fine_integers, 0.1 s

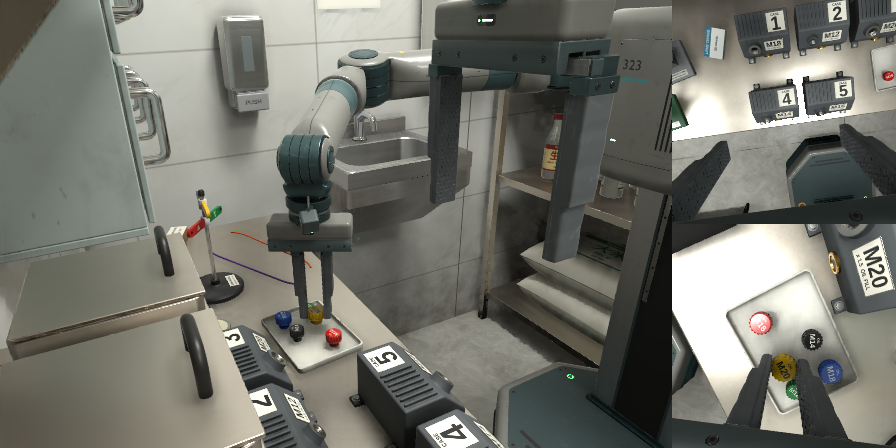R 710 -136 42, 0 0 -100, 87 -50 0, 29. L 674 207 327, 0 0 -100, 0 -100 0, 128. Camera 949 487 480, -38 -84 -39, -90 43 -4
71011,-13567,4182,-27184,-15690,-75,2860,67416,20702,32685,-31409,0,31,12800

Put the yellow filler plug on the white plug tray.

71060,-13607,2829,-27193,-15700,-105,0,67417,20719,32676,-31407,-1,17,12800
